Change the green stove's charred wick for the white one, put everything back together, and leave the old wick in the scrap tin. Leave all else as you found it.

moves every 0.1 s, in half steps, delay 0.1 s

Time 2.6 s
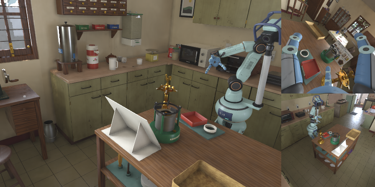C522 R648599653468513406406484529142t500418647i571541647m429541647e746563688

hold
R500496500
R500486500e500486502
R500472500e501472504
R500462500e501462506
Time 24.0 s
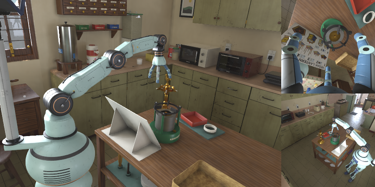C522 R537610589509599493573489433142t500418647i571541647m429541647e466571542

R520518481495512497500
R510510491
R503502497
hold
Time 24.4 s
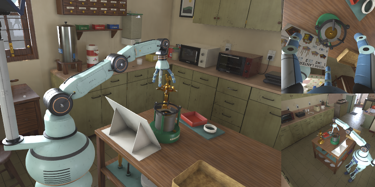C522 R542614585510599489566485426142t500418647i571541647m429541647e469575541

hold
hold
R500516500t500505500i496498500m504498500
R500534500
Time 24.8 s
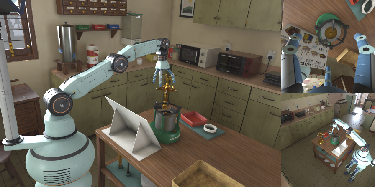C522 R542614584510599489566485427142t500418647i571541647m429541647e469575541

R498550500500502500500t500504500i496498500m504498500
R500558500t500503500i497498500m504498500
R500552500t500503500i497498500
R500532500t500503501i495497501m505497501
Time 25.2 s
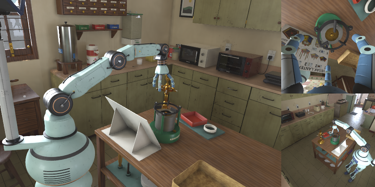C522 R542624584510599488566485426136t500424647i566538647m435538647e466570540

R500516500t500514503i481489503m518489503
R500508500t500503501i495497501m505497501
Rt500511501i485492501m515491501
R500502500t500493497i510506497m490506497
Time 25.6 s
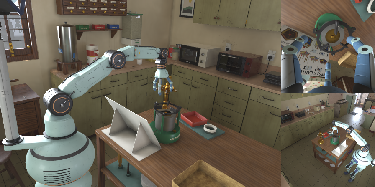C522 R542629584510599489566485426110t500434649i553531649m447531649e466569540

Rt500493498
hold
hold
hold
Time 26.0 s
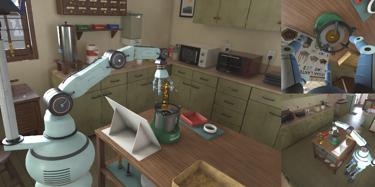C522 R542629584510599489566485426127t500427647i561536647m438536647e466569540

hold
hold
R500516500i501500500
R502534500
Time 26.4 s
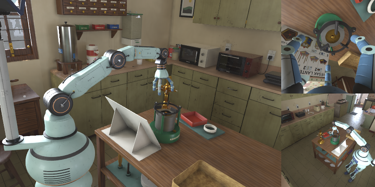C522 R542629584510599489566485426130t500426647i563537646m437536646e466569540

R504552499
R506564499
R506562499
R504552499
